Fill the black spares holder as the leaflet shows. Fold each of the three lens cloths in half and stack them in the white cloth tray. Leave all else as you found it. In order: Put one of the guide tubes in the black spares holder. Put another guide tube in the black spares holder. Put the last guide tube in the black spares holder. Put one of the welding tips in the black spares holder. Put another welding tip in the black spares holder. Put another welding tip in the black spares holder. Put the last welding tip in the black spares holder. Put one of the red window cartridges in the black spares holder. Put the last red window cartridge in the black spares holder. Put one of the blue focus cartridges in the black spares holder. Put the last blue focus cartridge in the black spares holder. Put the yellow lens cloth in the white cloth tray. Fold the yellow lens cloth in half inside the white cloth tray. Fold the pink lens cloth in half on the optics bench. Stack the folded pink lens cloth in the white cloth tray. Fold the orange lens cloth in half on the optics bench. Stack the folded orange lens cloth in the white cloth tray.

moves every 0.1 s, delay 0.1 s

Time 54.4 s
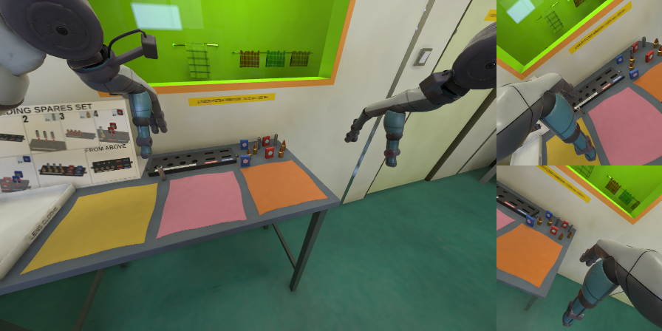C535 R584556353500600499480501598119t521486652i530630654m506630655e641460234 L439543347500600499519499402119t522514652i530370654m506370654e350529264 E488534

hold
E510500
E535500
E570500
E601500
E617500
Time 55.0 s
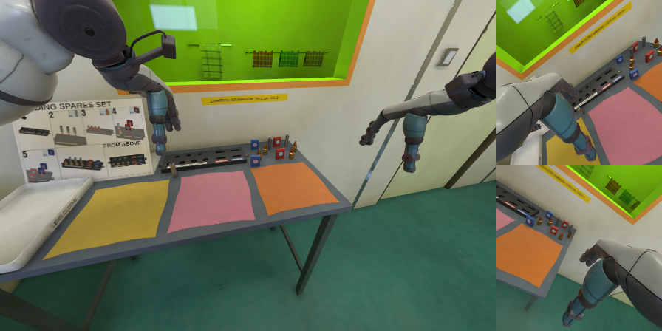C535 R597556344500600499491501600119t521486652i530630654m506630655e641460219 L452543352500600499509499400119t522514652i530370654m506370654e355529279 E494534

E613500
E589500
hold
hold
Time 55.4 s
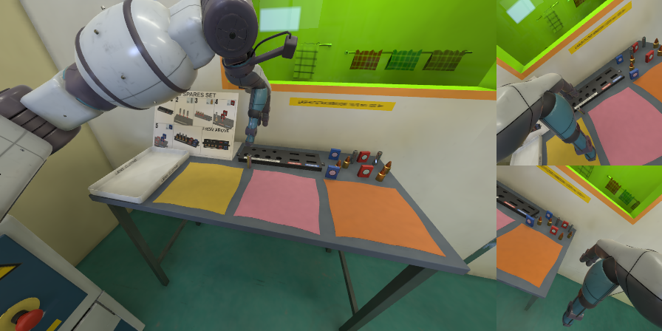C535 R637556288499600499535501594119t521486652i530630654m506630655e623460156 L511543359500600500465499406119t522514652i530370654m506370654e392529336 E520534

hold
hold
hold
hold
hold
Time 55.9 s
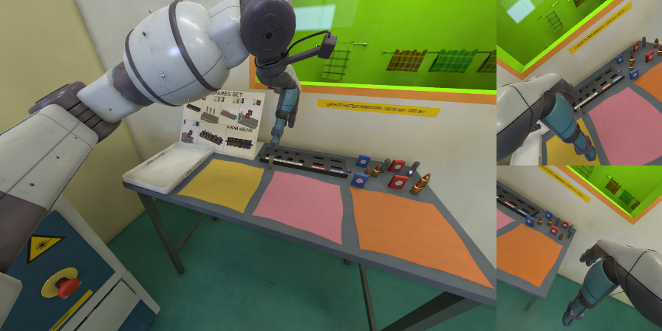C535 R642556275499600499543501590119t521486652i530630654m506630655e616460145 L523543358500600500456499410119t522514652i530370654m506370654e402529345 E525534

B502500501
B512500503
B527500506
B542500509
B554501512
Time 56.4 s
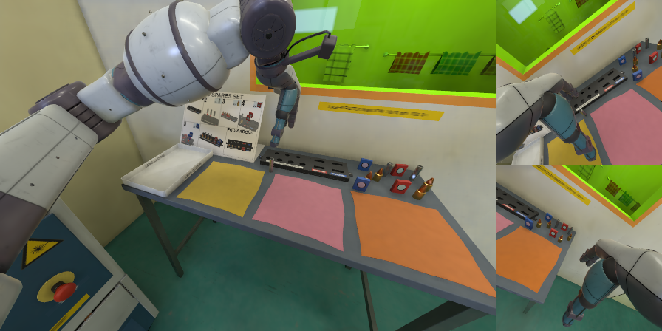C534 R642556276500600500543500590119t521486652i530630654m506630655e616461145 L523542358500600500456500410119t522514652i530370654m506370654e402530345 E525534

B561501514
B563501515
B558501514
B549501512
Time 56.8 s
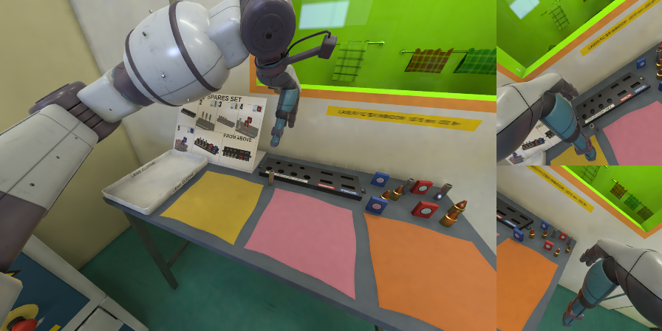C535 R642556275499600499543501590119t521486652i530630654m506630655e616460145 L523543357500600499456499410119t522514652i530370654m506370654e402529345 E525534

B536500508
B521500505
hold
hold
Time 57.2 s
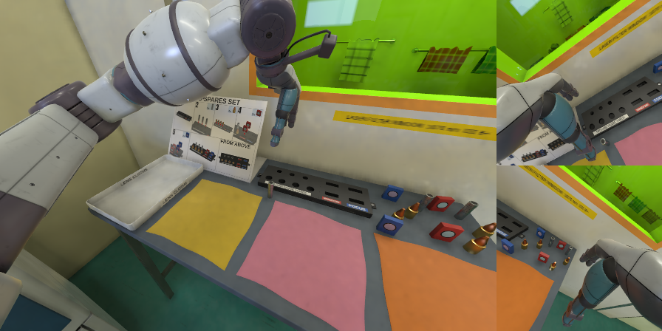C535 R642556275499600499543501590119t521486652i530630654m506630655e615460144 L523543357499600499456499410119t522514652i530370654m506370654e402529344 E525534

hold
hold
hold
hold
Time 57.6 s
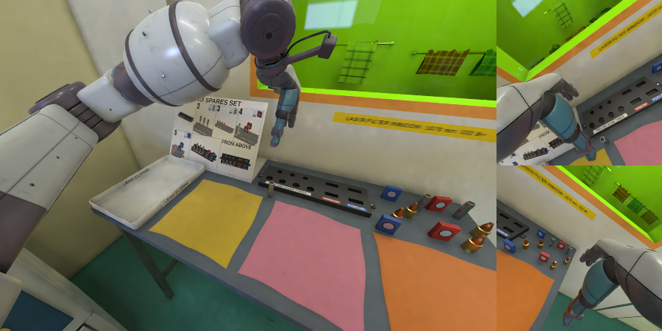C535 R642556275499600500543501590119t521486652i530630654m506630655e616460146 L523543358500600500456500410119t522514652i530370654m506370654e402529345 E525534

hold
hold
hold
hold
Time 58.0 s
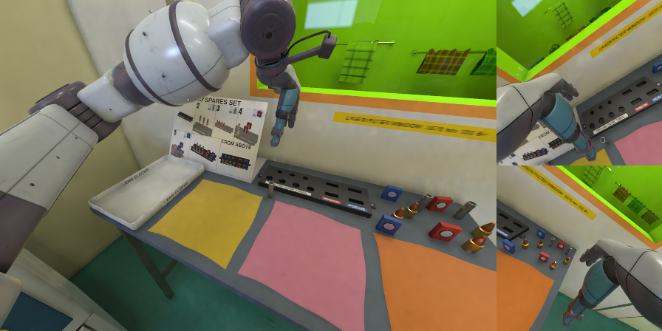C535 R642556275499600499543501590119t521486652i530630654m506630655e616460146 L523543358500600500456499410119t522514652i530370654m506370654e402529345 E525534

E498500
E481504
E453511
E423519
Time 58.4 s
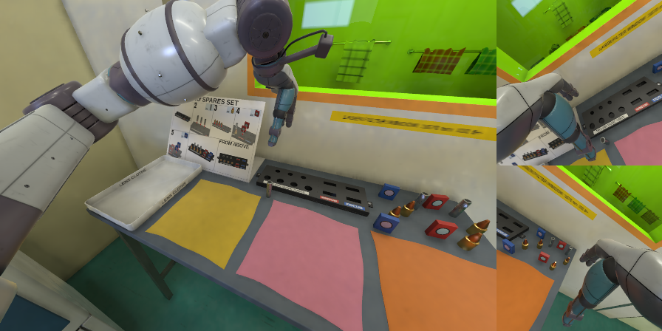C535 R639556284499600499538501592119t521486652i530630654m506630655e620460152 L515543359500600500462499408119t522514652i530370654m506370654e396529340 E522535

E408522
E416520
E444514
hold
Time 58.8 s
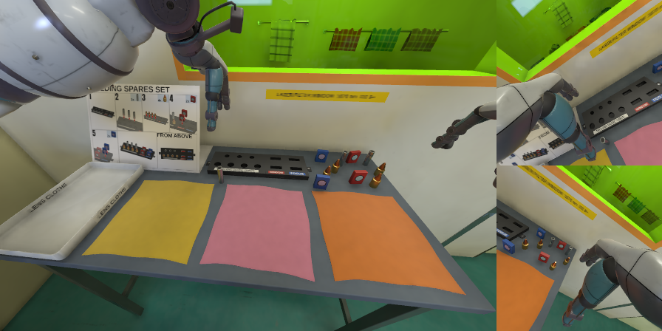C540 R615554326500600499508501600119t521486652i530630654m506630655e638458195 L474541359500600499492499400119t522514652i530370654m506370654e366527304 E504539

hold
hold
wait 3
L500502499t500498501i500502501m500502500
L500504499t500495501i500505501m500506500
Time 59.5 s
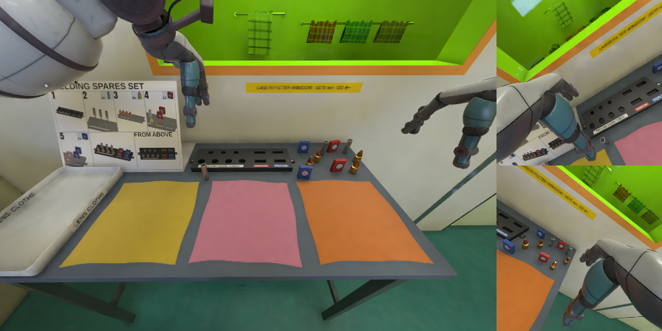C541 R609554333500600499501501600119t521486652i530630654m506630655e639458204 L465541357500600499498499400119t522514652i530370654m506370654e361527295 E500540

L499507498t500492501i500508501m500509500
L499510498t500490501i500509500m500510500
L499514497t500490500i500510500m500510500
L499516496t499490500i500510500m500511500
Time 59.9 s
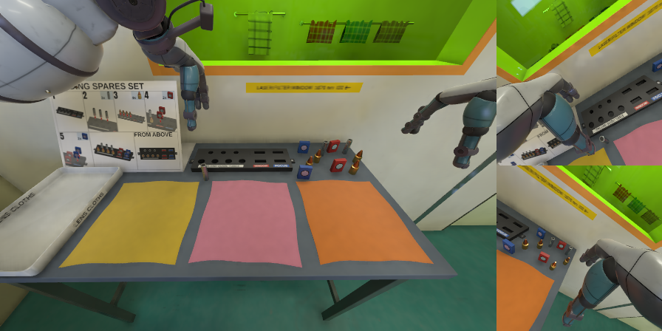C541 R609554333500600499501501600119t521486652i530630654m506630655e639458204 L465543357500600499498499400105t522505653i530380655m506379654e361528295 E500540

L499518495t499489500i500510500m500511500
L500519494t500489500i500511500m500511500
L499520495t500489500i500511500m500511500
L499520495t500490500i500511500m500511500
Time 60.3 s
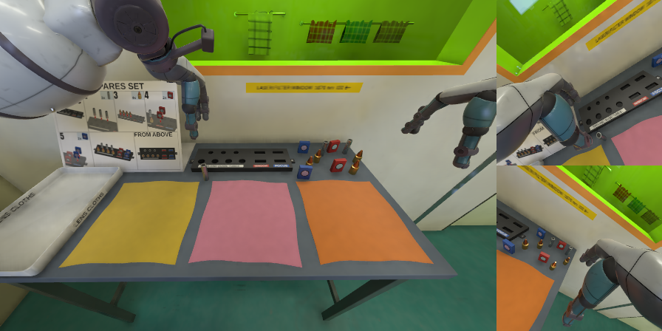C541 R609554333500600499501501600119t521486652i530630654m506630655e639458204 L465550355500600499498499400079t521492653i530393655m506393654e359532293 E500540

L498520495t500490500i500511500m500511500e494506494
L499520494t500491500i500505500m500506500
L499518495t500492500i500505500m500505500
L499520495t500498500i500504500m500504500
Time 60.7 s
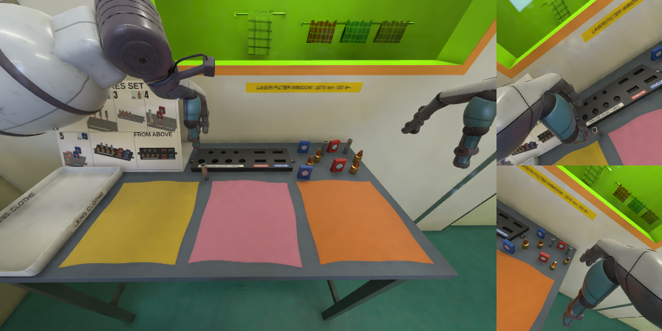C541 R609554333500600499501501600119t521486652i530630654m506630655e639458204 L464558353500600500498500400053t521479653i530406655m506406654e357535291 E500540

L499520496t500502500i500501500m499500500
L499520496t500497499i500504499m500502499
L500519497t500499500i500501500m500501500
L500520498t500498500i500502500m500501500
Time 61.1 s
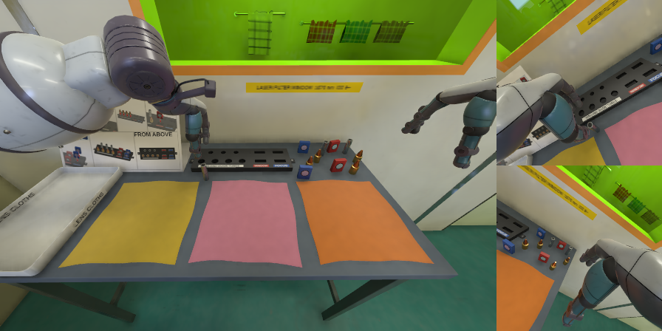C541 R609554333500600499501501600119t521486652i530630654m506630655e639458204 L464566351500600500498500400048t521477653i530409655m506408654e355539290 E500540

L500520499t501494500i500504500m500502500e496508496
L500521499t500499500i500499500m500500501e497506496
L500520499m500500501
L500518499500499500500m500499500
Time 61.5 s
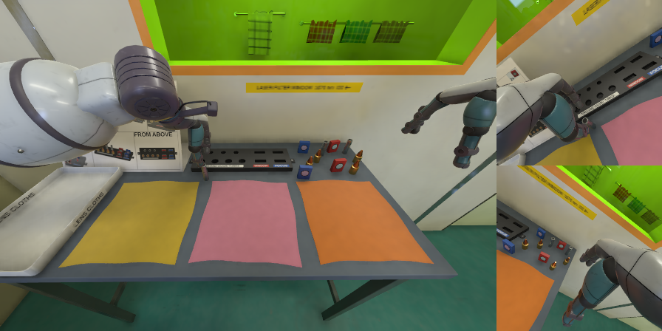C541 R609554333500600499501501600119t521486652i530630654m506630655e639458204 L464574351500600500498500400041t522472653i530412654m506410654e354542288 E500540

L499516500
L500513500
L500509500
L500505500
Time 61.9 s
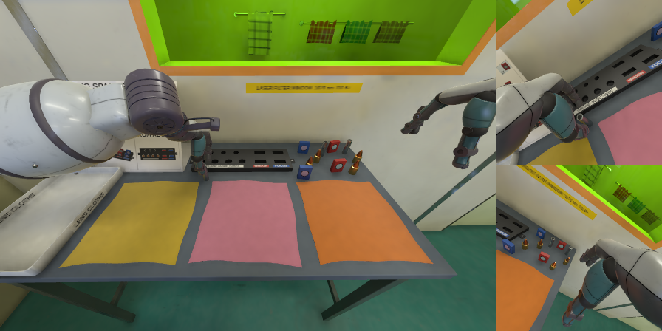C541 R609554333500600499501501600119t521486652i530630654m506630655e639458204 L464581351500600499499499400045t521474653i530409655m506409654e354546288 E500540

L500503500
hold
hold
hold
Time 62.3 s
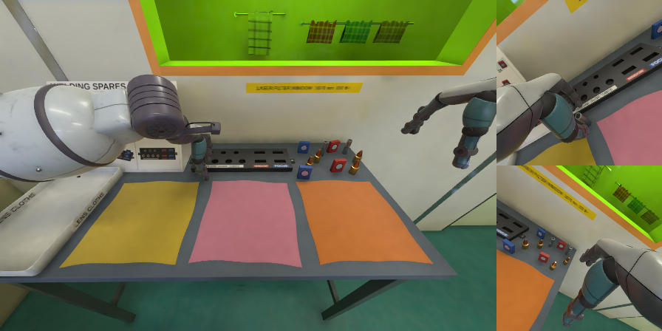C541 R609554333500600499501501600119t521486652i530630654m506630655e639458204 L464583351500600499499499400045t521474653i530409655m506409654e354547287 E500540

L500501500t500496500i500504500m500503500
L500504500t500495500i500505500m500505500
L500507500t500495500i500505500
L500510500t500496500i500505500m500505500
L500511500501500500500i500502500m500501500
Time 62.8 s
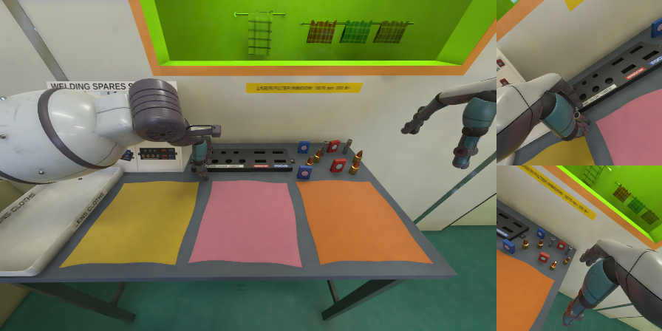C541 R609554333500600499501501600119t521486652i530630654m506630655e639458204 L464585351500600499499499400035t521470653i530414655m506413654e354547287 E500540

L500511500t501491498i500506499m500503499
L500509499t500499500i500501500m500502500
L500506500t500497499i500503499
L500503500t499503501i500498501
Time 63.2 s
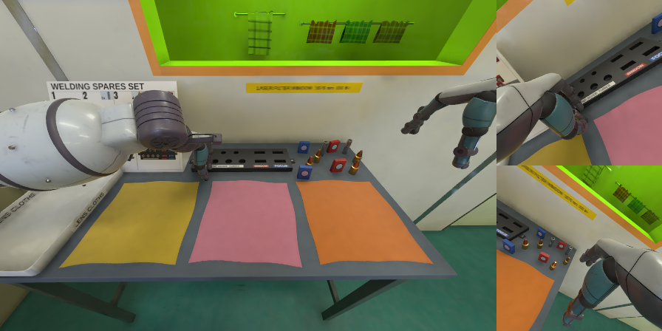C541 R609554333500600499501501600119t521486652i530630654m506630655e639458204 L464589350500600500499500400027t522465653i530418654m506417654e353550287 E500540

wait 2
Lt500501500
hold
Lt500496500i500506499m500503500
Lt500495500i500507499m500505500
Li500506500m500505500
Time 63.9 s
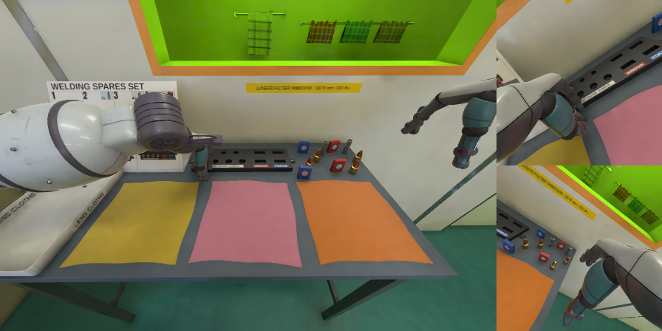C541 R609554333500600499501501600119t521486652i530630654m506630655e639458204 L464589351500600500499500400028t521466653i530418655m506418654e353550287 E500540

Lt500496500i500504500m500505500
Lt500496500i500505500m500505500
Lt500496500i500506500m500505500
Lt500496500i500505500m500505500
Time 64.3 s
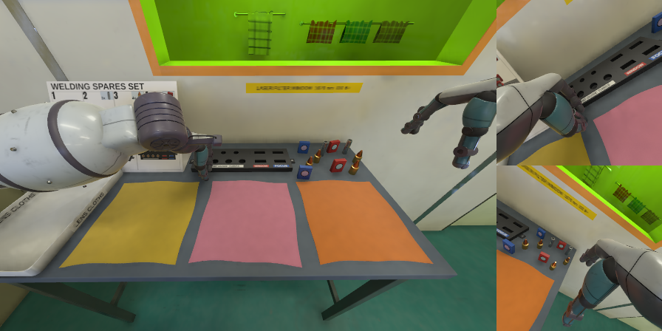C541 R609554333500600499501501600119t521486652i530630654m506630655e639458204 L464589351500600500499500400015t522461653i530425655m506424654e353550287 E500540

Lt500501500i500501500m500505500
Lm500505500
Lt500496499i500504499m500500499
Lt501489498i500507498m500500499
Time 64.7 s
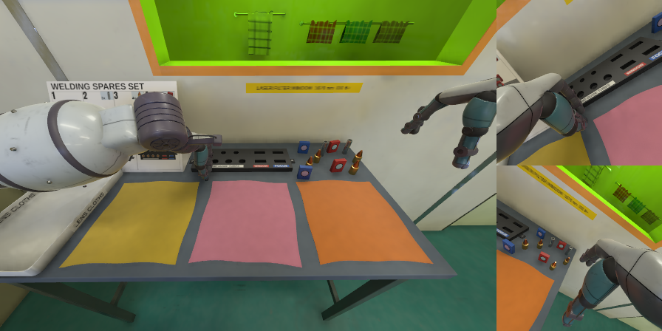C541 R609554333500600499501501600119t521486652i530630654m506630655e639458204 L464589351500600500499500400011t522461653i530428655m506430655e353550287 E500540

Lt501487497i500508498m500501499
Lt501489497
Lm500504498
hold
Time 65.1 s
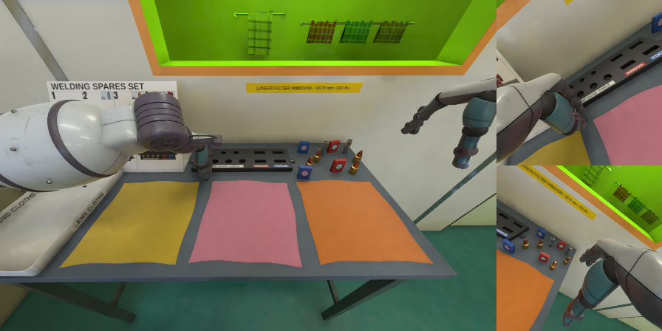C541 R609554333500600499501501600119t521486652i530630654m506630655e639458204 L464589351500600500499500400008t521457653i530429655m506429655e353550287 E500540

Li499508497
Lm501503499
hold
L500497500t502489497
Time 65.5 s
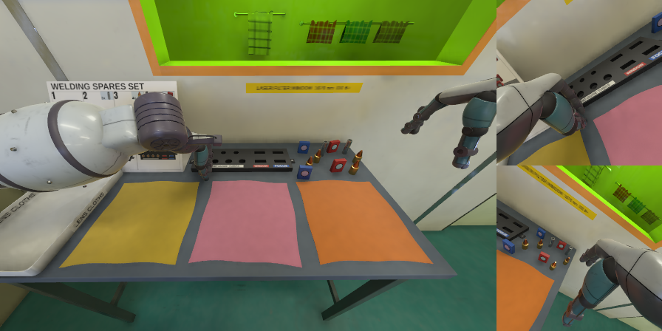C541 R609554333500600499501501600119t521486652i530630654m506630655e639458204 L464589351500600500499500400007t521458653i530430655m505429654e353550287 E500540

L500493500i500508497e498494500
L500488500e499491501
L500483500
L500478502t502487496i499509497m500504498
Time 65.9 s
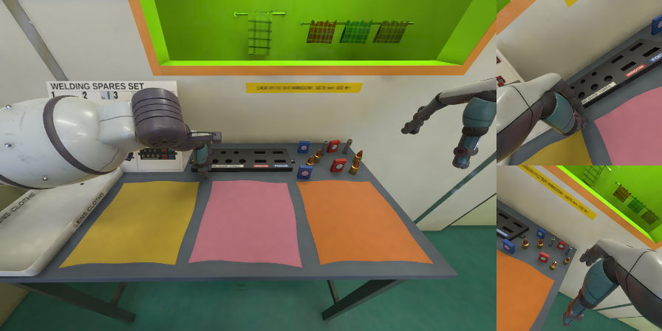C541 R609554333500600499501501600119t521486652i530630654m506630655e639458204 L464586350500600500499500400008t521458653i530430655m506429654e353548287 E500540

L500475506t502486496i499510497
L499479515
L499486524
L498494530e505496507
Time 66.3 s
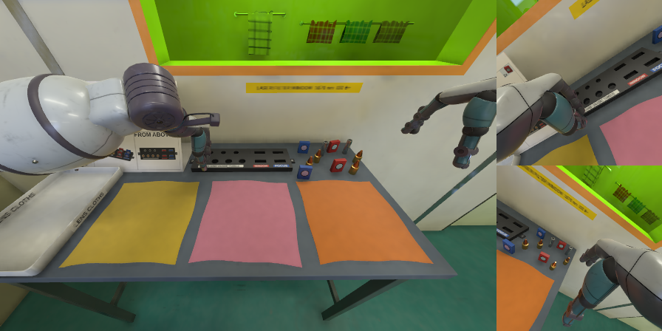C541 R609554333500600499501501600119t521486652i530630654m506630655e639458204 L464578353500600500499500400007t521457653i530430655m506429654e354545289 E500540

L499498532e508497509
L498499532e507499508
L499500532e507501508
L498500532e508501508
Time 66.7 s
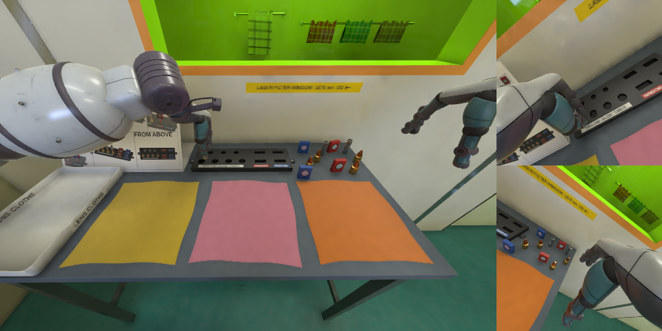C541 R609554333500600499501501600119t521486652i530630654m506630655e639458204 L463576365500600500499500400007t521457653i530430655m506429654e358543292 E500540

L498501532e509501509
L498503530e508502508
L499507526e507504507
L499511518e503506503
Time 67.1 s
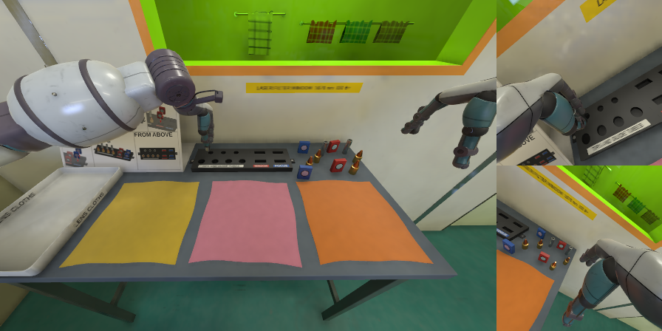C541 R609554333500600499501501600119t521486652i530630654m506630655e639458204 L463576378500600499499499400007t521457653i530430655m506429654e362544296 E500540

L500514509
L500513503
L500510500
L500505500
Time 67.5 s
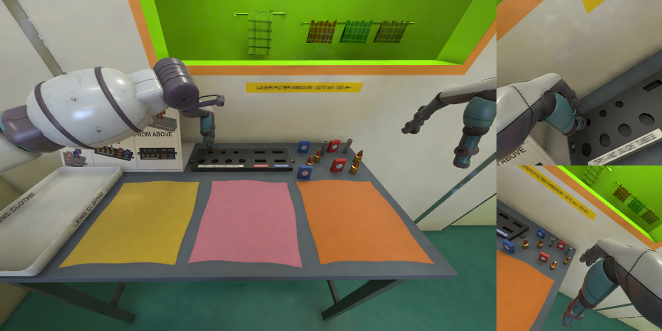C541 R609554333500600499501501600119t521486652i530630654m506630655e639458204 L463581383500600500499500400007t521457653i530430655m506429654e363546297 E500540

hold
hold
hold
L501500499
L502501499
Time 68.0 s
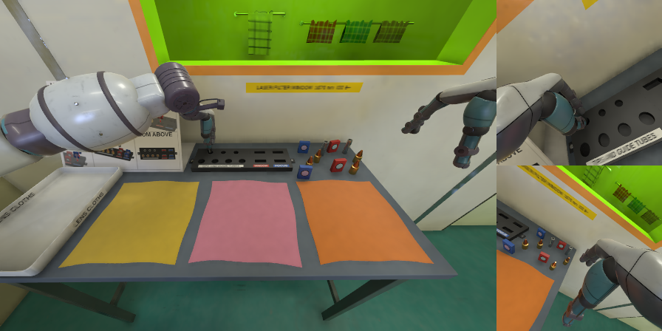C541 R609554333500600499501501600119t521486652i530630654m506630655e639458204 L463583383500600500499500400007t521457653i530430655m506429654e363547297 E500540

L503502499
L502503500
L501504500
L500505500
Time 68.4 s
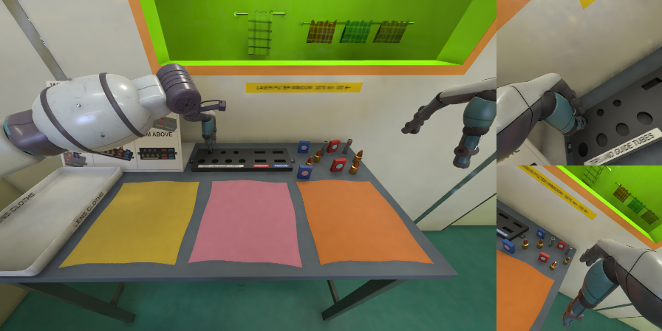C541 R609554333500600499501501600119t521486652i530630654m506630655e639458204 L464583383500600500499500400007t521457653i530430655m506429654e363547297 E500540

L500505500
L499504500
L499504500
L500504500
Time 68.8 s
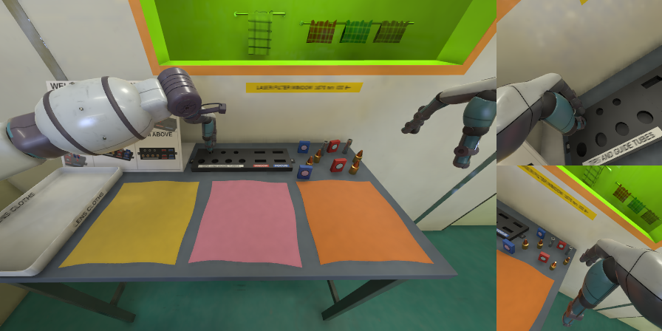C541 R609554333500600499501501600119t521486652i530630654m506630655e639458204 L463585383500600500499500400007t521457653i530430655m506429654e363548297 E500540

L500505500
L500504500
L500504500
L500504500t503486496i500511496
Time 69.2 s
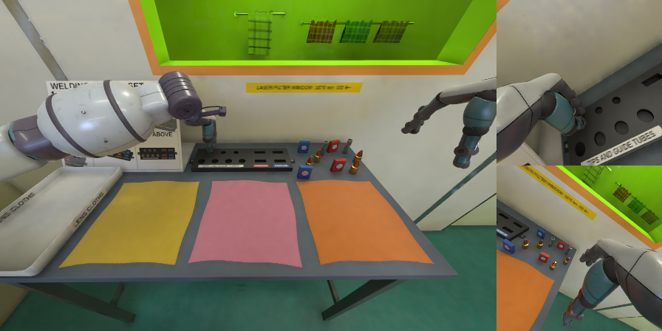C541 R609554333500600499501501600119t521486652i530630654m506630655e639458204 L463587383500600500499500400007t521457653i530430655m506429654e363549297 E500540

L500504500
L500500500
hold
hold
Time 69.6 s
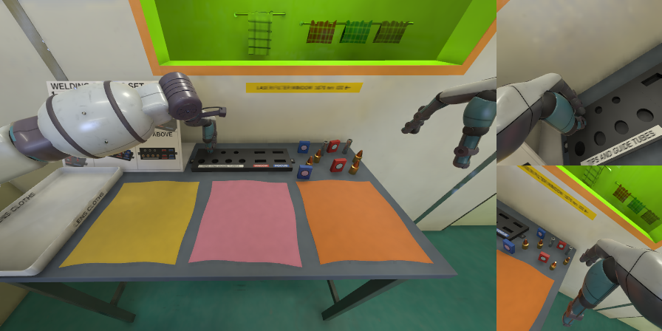C541 R609554333500600499501501600119t521486652i530630654m506630655e639458204 L463587383500600500499500400006t522457653i531431655m506429654e363549297 E500540

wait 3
Lt502489497i499508497m500503499
Lt501496499i500503499m500501500
Lt500501500i500499500m500499500
hold
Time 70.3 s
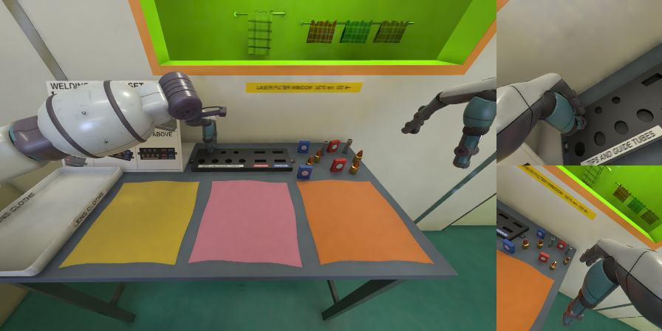C541 R609554333500600499501501600119t521486652i530630654m506630655e639458204 L463587383500600500499500400007t522457653i531431655m505429654e363549297 E500540

Lt500501500i500499500m500499500
Li500499500m500499500
Lt500502500i500497500m500497500
Lt500506500i500492500m500493500
